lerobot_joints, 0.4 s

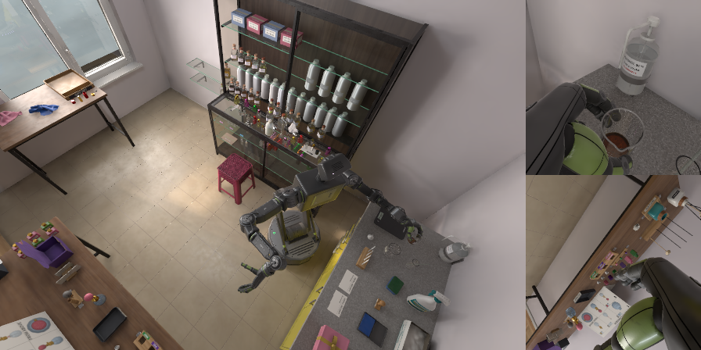R joints 120 77 -102 92 41 -111 -23, 363 -644 369, -57 -75 -33, 77 -33 -55, 96, tips 15 -12 123, 21 106 124, 4 106 125, -13 107 122, -28 104 102. L joints 26 44 -1 116 7 -99 106, 527 454 243, 72 -4 -69, -4 -100 1, 44, tips 15 -16 124, 23 -75 125, 6 -75 125, -10 -43 56, -22 -42 51. Torso joints 437. Base. Camera 617 -698 1688, -50 25 -83, 38 92 4
{"right_j1.pos": 120.0, "right_j2.pos": 77.1, "right_j3.pos": -102.3, "right_j4.pos": 91.9, "right_j5.pos": 40.5, "right_j6.pos": -111.2, "right_j7.pos": -22.6, "right_grip.pos": 100, "right_thumb_x.pos": 15.0, "right_thumb_y.pos": -12.0, "right_thumb_z.pos": 123.1, "right_index_x.pos": 21.1, "right_index_y.pos": 105.6, "right_index_z.pos": 124.2, "right_middle_x.pos": 4.0, "right_middle_y.pos": 106.3, "right_middle_z.pos": 125.3, "right_ring_x.pos": -12.5, "right_ring_y.pos": 106.7, "right_ring_z.pos": 121.6, "right_little_x.pos": -28.2, "right_little_y.pos": 104.4, "right_little_z.pos": 102.2, "left_j1.pos": 26.4, "left_j2.pos": 44.2, "left_j3.pos": -1.4, "left_j4.pos": 116.1, "left_j5.pos": 6.8, "left_j6.pos": -98.7, "left_j7.pos": 105.5, "left_grip.pos": 46, "left_thumb_x.pos": 14.5, "left_thumb_y.pos": -16.1, "left_thumb_z.pos": 124.2, "left_index_x.pos": 23.5, "left_index_y.pos": -75.2, "left_index_z.pos": 125.1, "left_middle_x.pos": 5.9, "left_middle_y.pos": -75.0, "left_middle_z.pos": 125.3, "left_ring_x.pos": -10.0, "left_ring_y.pos": -42.8, "left_ring_z.pos": 55.9, "left_little_x.pos": -22.0, "left_little_y.pos": -42.1, "left_little_z.pos": 50.8, "t1.pos": 436.8, "forward.pos": 0.0, "left.pos": 0.0, "turn_left.pos": 0.0}

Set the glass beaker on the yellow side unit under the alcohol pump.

{"right_j1.pos": 120.0, "right_j2.pos": 77.1, "right_j3.pos": -102.3, "right_j4.pos": 92.0, "right_j5.pos": 40.5, "right_j6.pos": -111.2, "right_j7.pos": -22.5, "right_grip.pos": 100, "right_thumb_x.pos": 14.9, "right_thumb_y.pos": -12.0, "right_thumb_z.pos": 123.1, "right_index_x.pos": 21.1, "right_index_y.pos": 105.6, "right_index_z.pos": 124.2, "right_middle_x.pos": 3.9, "right_middle_y.pos": 106.3, "right_middle_z.pos": 125.3, "right_ring_x.pos": -12.6, "right_ring_y.pos": 106.7, "right_ring_z.pos": 121.6, "right_little_x.pos": -28.2, "right_little_y.pos": 104.3, "right_little_z.pos": 102.2, "left_j1.pos": 24.8, "left_j2.pos": 44.0, "left_j3.pos": 0.4, "left_j4.pos": 102.1, "left_j5.pos": 0.9, "left_j6.pos": -90.0, "left_j7.pos": 109.1, "left_grip.pos": 31, "left_thumb_x.pos": 15.9, "left_thumb_y.pos": -37.2, "left_thumb_z.pos": 120.2, "left_index_x.pos": 22.5, "left_index_y.pos": -64.0, "left_index_z.pos": 123.2, "left_middle_x.pos": 5.9, "left_middle_y.pos": -65.6, "left_middle_z.pos": 122.1, "left_ring_x.pos": -10.2, "left_ring_y.pos": -43.1, "left_ring_z.pos": 55.8, "left_little_x.pos": -21.6, "left_little_y.pos": -42.1, "left_little_z.pos": 50.7, "t1.pos": 437.3, "forward.pos": 0.2, "left.pos": 0.0, "turn_left.pos": 0.0}
